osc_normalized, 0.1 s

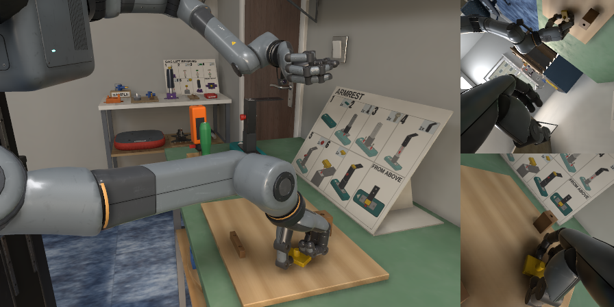R 553 -155 11, 0 -1 -100, 82 57 0, 17, tips 17 22 108, 26 68 109, 6 44 75, -13 40 67. L 649 57 345, 84 -54 4, 51 82 26, 38, tips 17 -19 124, 26 -74 125, 6 -74 125, -13 -40 67. Camera 405 -678 400, 4 95 -32, 100 -4 -1

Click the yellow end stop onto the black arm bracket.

[0.000, 0.000, 0.000, 0.000, 0.000, 0.000, 0.73, 0.000, 0.000, 0.000, 0.000, 0.000, 0.000, 0.000, 0.000, 0.000, 0.000, 0.000, 0.000, 0.000, 0.000, 0.000, 0.000, 0.000, 0.000, 0.22, 0.000, 0.000, 0.000, 0.000, 0.000, 0.000, 0.000, 0.000, 0.000, 0.000, 0.000, 0.000]
